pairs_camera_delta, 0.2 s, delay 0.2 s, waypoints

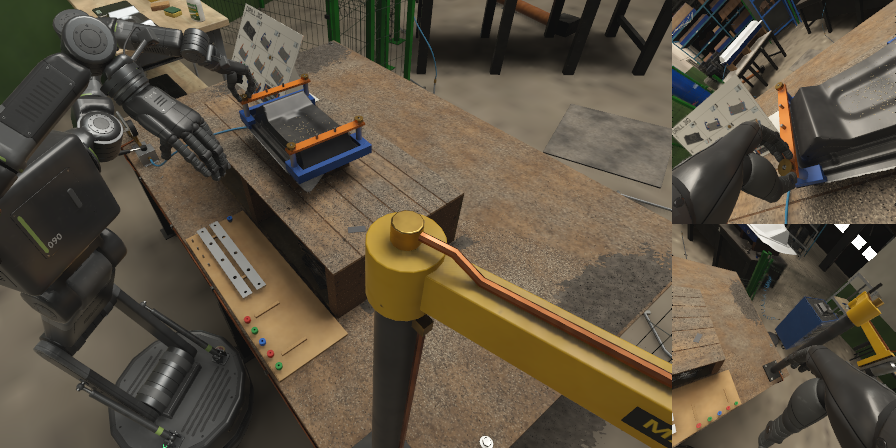R -248 -112 747, 5 69 72, 94 21 -26, 96, tips 15 -12 123, 21 106 124, 4 106 125, -13 107 122, -28 104 102. L -297 -411 1370, 6 69 73, -69 55 -47, 20, tips 16 -30 124, 24 -63 125, 6 -68 126, -11 -43 56, -22 -42 51. Base. Camera 1090, -5 -69 -73

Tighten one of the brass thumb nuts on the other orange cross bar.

R: position x=+0 y=+0 z=+0 rotation rx=+0.1 ry=+0.1 rz=-0.1 | L: position x=+0 y=-5 z=-5 rotation rx=+0.2 ry=+2.6 rz=+2.8 grip=+14 thumb thumb_x=-1 thumb_y=+8 thumb_z=+0 index index_x=+0 index_y=-9 index_z=+0 middle middle_x=+0 middle_y=-4 middle_z=-1 ring ring_x=+1 ring_y=+3 ring_z=+5 little little_x=+0 little_y=+1 little_z=+4 | base forward=+0 left=+0 turn_left=+0.0
